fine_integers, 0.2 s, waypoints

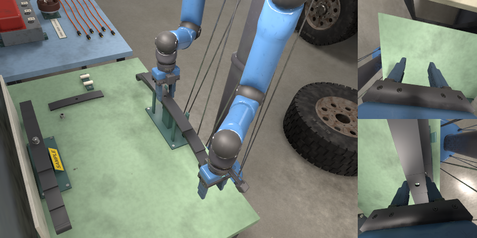R 295 -3 1023, 0 11 -99, -100 1 0, 44. L 351 411 992, -1 0 -100, 100 0 -1, 58. Base. Camera 742 734 1775, -41 -57 -71, -87 49 10
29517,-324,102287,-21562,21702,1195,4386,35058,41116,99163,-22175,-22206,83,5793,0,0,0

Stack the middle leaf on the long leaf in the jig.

27230,-183,102663,-21586,21629,1283,3388,34983,41056,99221,-22178,-22210,62,5793,6,-1,1
